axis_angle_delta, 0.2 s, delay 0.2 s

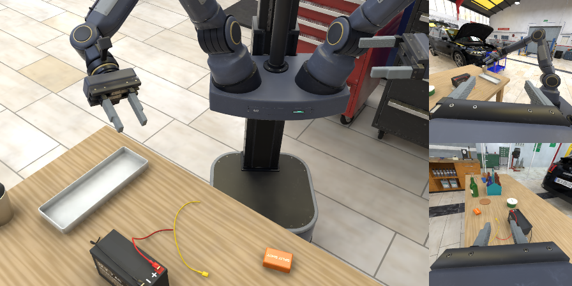R 560 -379 252, 77 51 -39, 60 -79 14, 43. L 452 122 353, -4 -100 -7, -100 4 0, 110. Camera 1191 -189 779, -74 -2 -68, -3 100 0

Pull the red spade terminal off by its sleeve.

right position: 10.5 1.9 -4.1; rotation: -0.83 0.20 0.51 13.2; gripper: 2.2
left position: 0.0 0.0 0.0; rotation: -0.30 -0.60 -0.75 0.1
